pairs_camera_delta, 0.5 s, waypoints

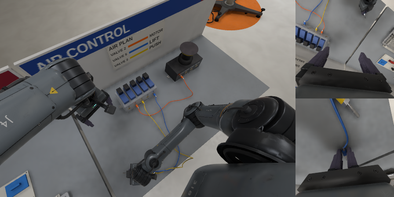R -93 423 771, -34 42 84, 3 90 -44, 18. L -186 56 529, 0 44 90, -59 72 -35, 94. Base. Camera 896, 0 -44 -90

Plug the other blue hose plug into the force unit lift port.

R: position x=+1 y=-5 z=-7 grip=-18 | L: position x=+0 y=+0 z=+0
